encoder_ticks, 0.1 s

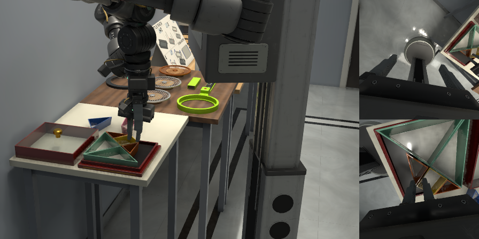R joints 65 36 -120 125 -65 -48 -74, 295 -254 72, 9 -4 -99, 94 -33 10, 18. L joints 104 -1 -112 141 -65 -7 -133, 292 79 284, 0 0 -100, 0 -100 0, 110. Torso joints 884. Camera 327 1362 821, -10 -91 -39, -99 10 2
2783,2453,685,3472,1311,1507,1204,18,3233,2040,776,3650,1308,1965,537,110,884

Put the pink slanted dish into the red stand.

2780,2620,684,3470,1443,1521,937,18,3234,2039,777,3652,1308,1965,539,110,884
